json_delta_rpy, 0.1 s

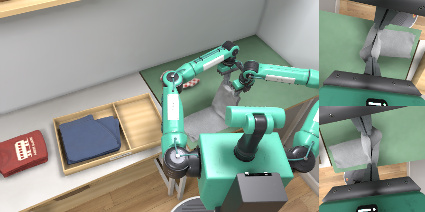R 545 -125 1011, 16 6 -98, 42 -91 1, 2. L 639 -85 1009, -16 -8 -98, -40 91 -1, 2. Base. Camera -506 367 2166, 64 -4 -76, -4 -100 3

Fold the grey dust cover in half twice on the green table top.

{"right": {"position": {"x": -2.5, "y": 6.2, "z": -11.2}, "rotation": {"roll": -0.6, "pitch": -0.6, "yaw": 0.0}, "grip": 0.00}, "left": {"position": {"x": -2.8, "y": 6.6, "z": -10.8}, "rotation": {"roll": -0.3, "pitch": -0.1, "yaw": 0.0}, "grip": 0.00}}
